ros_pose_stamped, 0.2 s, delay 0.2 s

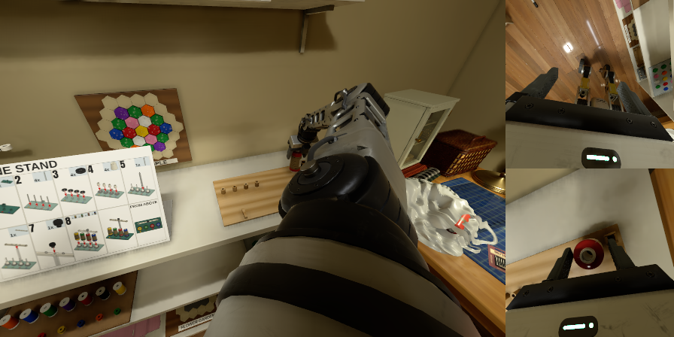R 195 -827 88, 24 -35 -91, -82 -57 0, 65. L 341 145 310, 0 0 -100, 0 -100 0, 110. Base. Head -66 35. Camera 76 -80 535, 33 -74 -58, -91 -41 0
right_pose: {position: {x: 0.1946, y: -0.8266, z: 0.0881}, orientation: {x: 0.865, y: -0.452, z: 0.191, w: 0.102}}
right_gripper: {position: 0.0653}
left_pose: {position: {x: 0.3410, y: 0.1453, z: 0.3105}, orientation: {x: -1.000, y: 0.000, z: 0.000, w: 0.000}}
left_gripper: {position: 0.1100}
base: {forward: 0.0000, left: 0.0000, turn_left: 0.000}
head: {pan: -1.148, tilt: 0.619}

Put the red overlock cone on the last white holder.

right_pose: {position: {x: 0.1949, y: -0.8263, z: 0.0846}, orientation: {x: 0.865, y: -0.452, z: 0.191, w: 0.102}}
left_pose: {position: {x: 0.3409, y: 0.1454, z: 0.3105}, orientation: {x: -1.000, y: 0.000, z: 0.000, w: 0.000}}
head: {pan: -1.146, tilt: 0.619}
